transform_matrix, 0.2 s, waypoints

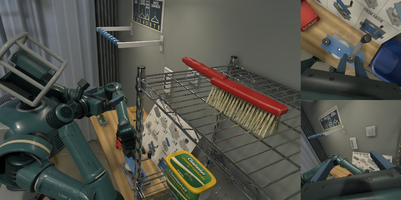R 325 -85 500, 63 77 -7, 77 -63 0, 110. L 450 -48 127, 26 19 -95, 57 -82 -1, 22. Base. Camera 332 -787 850, 19 86 -47, 98 -19 5
right matrix: 0.045 0.773 0.633 0.325 0.054 -0.634 0.771 -0.085 0.998 -0.001 -0.070 0.500; gripper: 0.110
left matrix: 0.779 0.570 0.260 0.450 0.538 -0.821 0.190 -0.048 0.321 -0.008 -0.947 0.127; gripper: 0.022
base: 0.000 0.000 0.000

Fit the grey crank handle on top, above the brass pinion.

right matrix: 0.045 0.774 0.632 0.325 0.054 -0.633 0.772 -0.084 0.998 -0.001 -0.070 0.500
left matrix: 0.764 0.590 0.262 0.453 0.559 -0.807 0.190 -0.054 0.324 0.001 -0.946 0.113; gripper: 0.000
